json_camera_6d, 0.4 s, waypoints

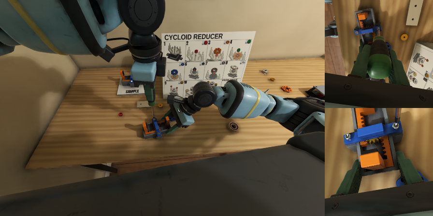R 18 77 486, -59 60 55, -29 -79 55, 56. L -37 -49 345, -1 58 82, 11 -81 57, 29. Base. Camera 466, 0 -57 -82
{"right": {"position": [0.018, 0.077, 0.486], "rotation": [-0.755, -0.162, -0.636, -0.292, -0.785, 0.546], "gripper": 0.056}, "left": {"position": [-0.037, -0.049, 0.345], "rotation": [-0.994, -0.090, 0.056, 0.105, -0.811, 0.575], "gripper": 0.029}, "base": [0.000, 0.000, 0.000]}

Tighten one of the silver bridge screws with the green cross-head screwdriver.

{"right": {"position": [0.018, 0.077, 0.486], "rotation": [-0.755, -0.160, -0.636, -0.293, -0.786, 0.545], "gripper": 0.046}, "left": {"position": [-0.037, -0.048, 0.343], "rotation": [-0.671, 0.602, -0.433, -0.741, -0.550, 0.386], "gripper": 0.000}, "base": [0.000, 0.000, 0.000]}
